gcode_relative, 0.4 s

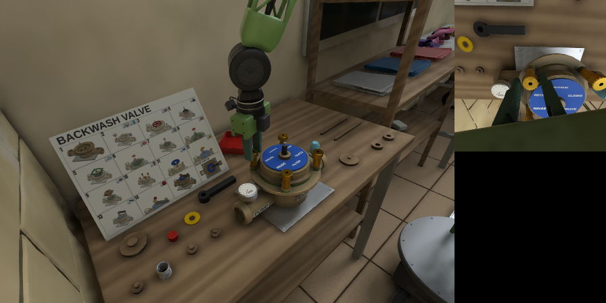R 887 38 138, 0 0 -100, -59 -81 0, 34. Base. Camera 911 567 529, 7 -82 -57, -99 -1 -11

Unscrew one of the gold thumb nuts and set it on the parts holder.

G91 G1 X0.0 Y0.0 Z0.0 A0.0 B0.0 C-35.2 S33.8
